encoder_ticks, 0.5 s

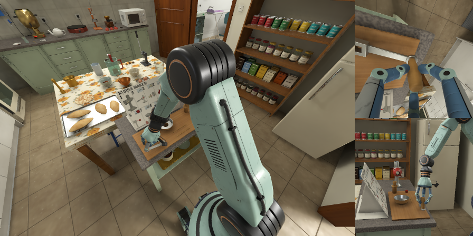R joints -9 28 116 47 29 -120, 436 162 98, 8 39 -92, 5 92 39, 20, tips 0 -18 146, 15 9 145, -16 9 146. Torso joints 282. Base. Camera 42 173 731, 59 -31 -75, -47 -88 0
1951,2362,3371,2582,2377,686,20,0,-18,146,15,9,145,-16,9,146,282,0,0,2048

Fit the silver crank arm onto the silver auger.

2036,2260,3358,2569,2580,891,4,0,5,133,-10,-5,128,10,-6,129,282,0,0,2048
